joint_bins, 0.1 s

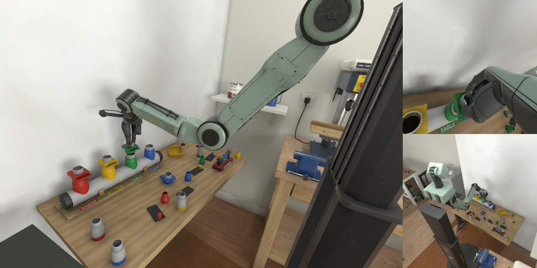R joints -6 28 77 -31 -85 57, 730 -29 195, 0 0 -100, 59 -81 0, 26, tips 20 34 148, 30 80 149, 7 77 150, -14 52 67. Torso joints 799. Base. Camera 120 588 610, 35 -85 -38, -90 -41 10

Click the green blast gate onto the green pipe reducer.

128 125 131 128 130 125 25 128 128 128 128 128 128 128 128 128 128 128 128 128 128 128 128
